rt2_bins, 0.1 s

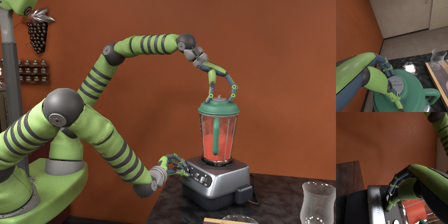R 637 78 122, 66 65 -38, -42 73 54, 24, tips 12 21 146, 24 59 143, 7 62 143. L 753 137 399, 12 -24 -96, -96 -29 -4, 73, tips 16 4 144, 23 -83 144, 7 -84 142. Camera 819 -1052 619, -21 95 -22, 98 22 0

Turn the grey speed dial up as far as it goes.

0 128 128 128 153 155 114 234 128 128 128 128 128 128 127 127 128 128 128 128 128 128 128 131 128 128 128 128 128 128 128 128 128
